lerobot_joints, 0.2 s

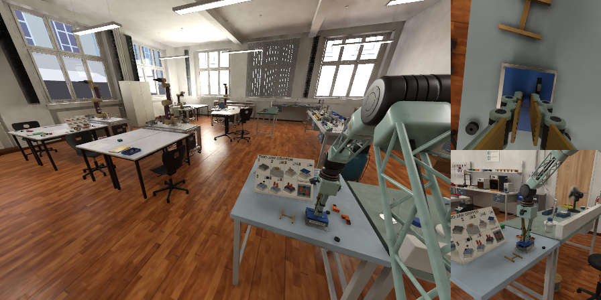R joints 10 47 90 0 43 -92, 877 -152 79, 0 1 -100, 99 -14 0, 14. Torso joints 143. Base. Camera 71 231 761, 90 21 -38, 23 -97 0
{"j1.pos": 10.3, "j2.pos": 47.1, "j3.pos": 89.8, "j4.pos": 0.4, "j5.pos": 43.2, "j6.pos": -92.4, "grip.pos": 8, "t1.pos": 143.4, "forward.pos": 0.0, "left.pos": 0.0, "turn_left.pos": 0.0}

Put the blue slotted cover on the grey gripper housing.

{"j1.pos": 10.3, "j2.pos": 47.5, "j3.pos": 89.9, "j4.pos": 0.4, "j5.pos": 42.7, "j6.pos": -92.4, "grip.pos": 0, "t1.pos": 143.4, "forward.pos": 0.0, "left.pos": 0.0, "turn_left.pos": 0.0}
